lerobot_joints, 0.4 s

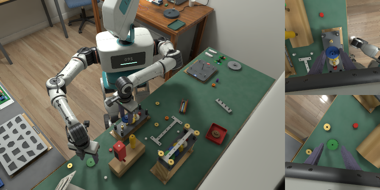R joints 100 33 -99 55 99 -92 50, 603 -298 48, 0 0 -100, 46 89 0, 64. L joints 114 -5 -99 67 -63 90 12, 454 -79 119, 0 0 -100, -84 -54 0, 49. Torso joints 223. Base. Camera 1070 -160 1029, -63 17 -76, 24 97 2
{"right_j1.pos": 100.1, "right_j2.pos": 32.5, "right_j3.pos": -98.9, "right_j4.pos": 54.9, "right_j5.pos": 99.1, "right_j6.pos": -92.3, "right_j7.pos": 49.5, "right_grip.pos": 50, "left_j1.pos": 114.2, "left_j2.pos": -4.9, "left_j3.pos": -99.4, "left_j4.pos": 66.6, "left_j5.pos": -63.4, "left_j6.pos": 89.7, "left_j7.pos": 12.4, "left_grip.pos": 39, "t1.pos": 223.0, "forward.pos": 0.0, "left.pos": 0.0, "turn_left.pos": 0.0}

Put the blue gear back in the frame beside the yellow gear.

{"right_j1.pos": 98.5, "right_j2.pos": 32.9, "right_j3.pos": -100.7, "right_j4.pos": 55.8, "right_j5.pos": 99.5, "right_j6.pos": -89.1, "right_j7.pos": 49.8, "right_grip.pos": 50, "left_j1.pos": 113.3, "left_j2.pos": -4.5, "left_j3.pos": -100.0, "left_j4.pos": 67.6, "left_j5.pos": -64.0, "left_j6.pos": 88.6, "left_j7.pos": 12.8, "left_grip.pos": 31, "t1.pos": 222.3, "forward.pos": 0.0, "left.pos": 0.0, "turn_left.pos": 0.0}
